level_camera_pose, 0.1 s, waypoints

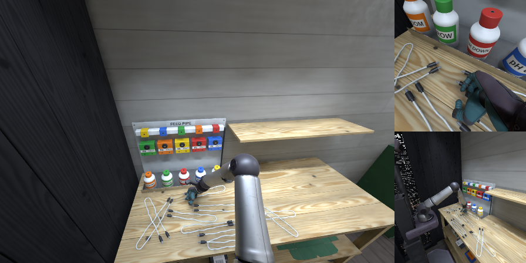R -60 821 544, -34 83 -43, -28 35 89, 11, tips 17 28 106, 18 63 106, 7 43 74, -10 40 66, -21 39 60. Base. Camera 838, 0 47 88, 100 0 0
R485705386466583457472535589011t500500500i500500500m500500500r500500500l500500500 B500500500

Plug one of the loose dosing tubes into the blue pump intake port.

R488702386461585464471526592014t500499500i498506505m500500501l500500501
